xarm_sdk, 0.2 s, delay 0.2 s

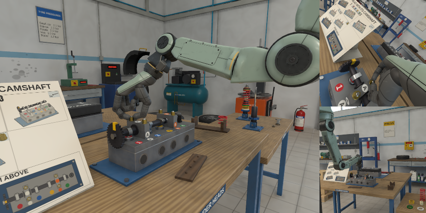R 607 223 982, 0 0 -100, 66 75 0, 0, tips 19 41 128, 24 68 130, 8 52 81, -13 49 73. Camera 11 483 1138, 84 -52 -17, -53 -85 -1
arm.set_servo_cartesian([606.6, 223.0, 981.8, 179.9, 0.1, 139.0])
arm.set_gripper_position(0)
arm.move_thumb(18.8, 41.4, 128.0)
arm.move_index(24.4, 68.5, 130.4)
arm.move_middle(8.4, 52.0, 81.4)
arm.move_ring(-13.4, 49.0, 72.6)

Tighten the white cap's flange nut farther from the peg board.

arm.set_servo_cartesian([605.8, 221.5, 981.6, 180.0, 0.2, 110.3])
arm.set_gripper_position(2)
arm.move_thumb(26.2, 63.4, 116.0)
arm.move_index(29.5, 48.2, 117.4)
arm.move_middle(8.4, 53.2, 76.3)
arm.move_ring(-13.5, 50.5, 68.6)
